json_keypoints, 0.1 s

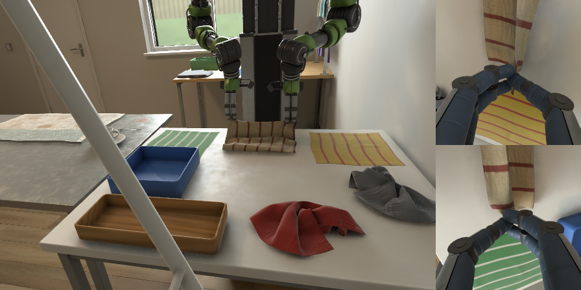R 247 -124 110, 32 0 -95, 95 -3 32, 0, tips 0 -5 145, 12 2 146, -12 4 146. L 260 91 99, 32 0 -95, -95 3 -32, 0, tips 0 8 144, 12 -2 145, -12 -2 145. Base. Camera 1228 40 451, -88 -21 -42, -19 98 -7
{"right": {"points": [208.5, -123.8, 223.3, 237.0, -123.6, 106.4, 256.0, -124.2, 112.7], "thumb": [0.0, -5.1, 144.9], "index": [11.5, 2.1, 146.3], "middle": [-11.5, 4.2, 146.0]}, "left": {"points": [221.9, 91.0, 212.8, 250.4, 91.4, 95.8, 269.4, 90.8, 102.1], "thumb": [0.0, 8.4, 144.0], "index": [11.5, -1.5, 145.4], "middle": [-11.5, -2.0, 145.4]}, "base": [0.0, 0.0, 0.000]}

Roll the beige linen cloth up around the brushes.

{"right": {"points": [213.7, -124.6, 232.8, 246.4, -124.3, 116.9, 265.1, -124.8, 123.9], "thumb": [0.0, 19.3, 130.1], "index": [11.5, -17.0, 136.0], "middle": [-11.5, -14.7, 135.9]}, "left": {"points": [225.9, 90.8, 219.3, 258.5, 91.4, 103.4, 277.3, 90.8, 110.4], "thumb": [0.0, -13.9, 131.3], "index": [11.5, 16.1, 135.6], "middle": [-11.5, 14.5, 136.4]}, "base": [-0.1, 0.0, 0.000]}
